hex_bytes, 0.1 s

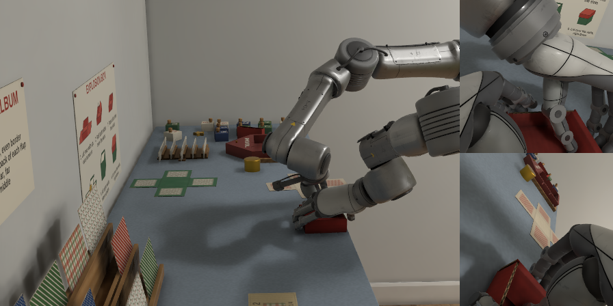R 198 566 1562, 30 93 23, -7 -22 97, 16, tips 16 34 134, 25 66 135, 6 67 135, -11 68 131. L 203 558 1496, -6 69 72, 100 0 8, 104, tips 9 11 132, 25 -113 135, 6 -113 135, -12 -115 130. Base. Camera 591, -1 26 97, 100 3 0

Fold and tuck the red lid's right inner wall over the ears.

8048077FD800800800FFF80D8637BF7F87C47E08017DF7F28007ED7F9800800800800800800000800800800800800800800800800800800800800800800
